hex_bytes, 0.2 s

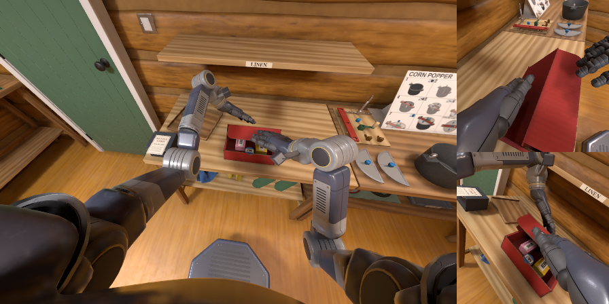R 130 446 306, -20 98 5, -29 -11 95, 27, tips 56 104 75, 26 139 103, 4 153 102, -18 145 98, -40 123 85. L 34 484 474, 9 86 -49, -83 -20 -52, 30, tips 57 -104 74, 27 -143 97, 5 -154 102, -17 -145 98, -40 -123 85. Base. Head 8 53. Camera 636, 0 80 60, 100 0 0

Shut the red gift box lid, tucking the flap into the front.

7FA7F982B800800800B45800800800800800800800800800800800800800800800809811812800800800B017EC80680A800800800800800800800800800800800800800800800800800
